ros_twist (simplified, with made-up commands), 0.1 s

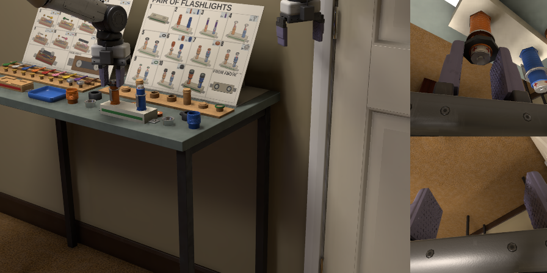R 103 -250 207, 0 -3 -100, 4 -100 3, 94. L 260 234 95, -3 2 -100, -49 -87 0, 33. Base. Camera -1505 541 609, 89 -29 -36, -31 -95 -1

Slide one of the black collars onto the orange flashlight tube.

right_twist: {linear: {x: 0.000, y: 0.000, z: 0.000}, angular: {x: 0.00, y: 0.00, z: 0.00}}
right_gripper: {position: 0.094}
left_twist: {linear: {x: -0.003, y: -0.004, z: -0.025}, angular: {x: 0.00, y: 0.00, z: 0.00}}
left_gripper: {position: 0.000}
cmd_vel: {linear: {x: 0.000, y: 0.000}, angular: {z: 0.00}}
